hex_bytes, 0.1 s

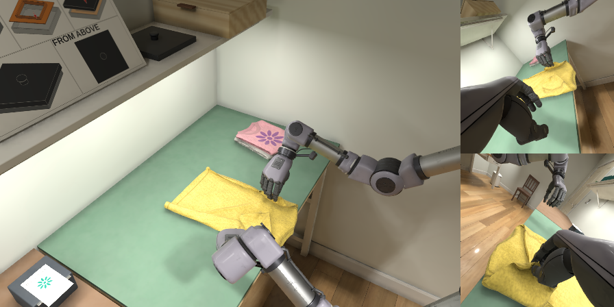R 163 882 906, -8 99 -12, -57 -15 -81, 0, tips 15 46 121, 21 59 125, 5 56 125, -11 52 122, -29 53 109. L 28 811 599, 0 99 17, -2 17 -98, 34, tips 15 -22 124, 23 -71 125, 5 -72 125, -13 -72 122, -33 -72 110. Base. Camera 938, 0 61 79, 100 -1 0

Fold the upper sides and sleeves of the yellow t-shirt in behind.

80685A80F7EE8087E7FFF800800800800800800800800800800800800800800800800800800800800800A4C800800800800800800800800800800800800800800800800800800
